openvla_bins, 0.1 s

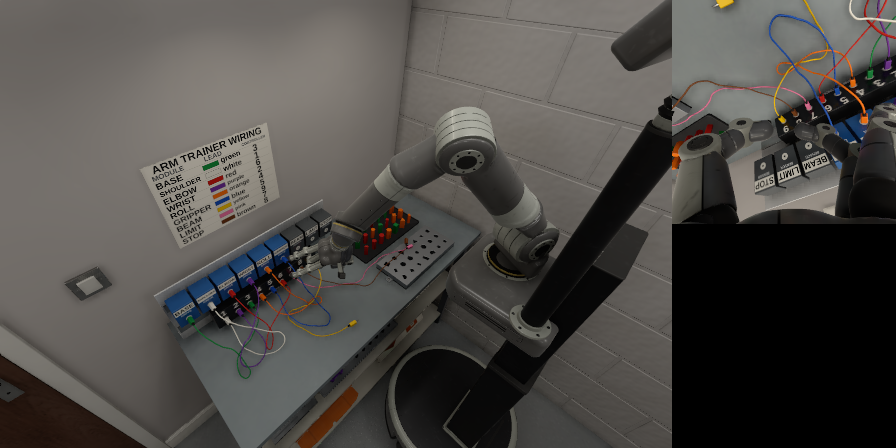R -34 150 1118, -25 52 82, -96 -1 -29, 25, tips 0 -25 157, 30 119 162, 0 23 160, -30 124 157. Base. Camera 1084, -2 -74 -67

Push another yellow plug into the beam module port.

136 133 125 127 142 132 43 128 128 128 128 129 127 128 128 128 128 128 128 128 128 128
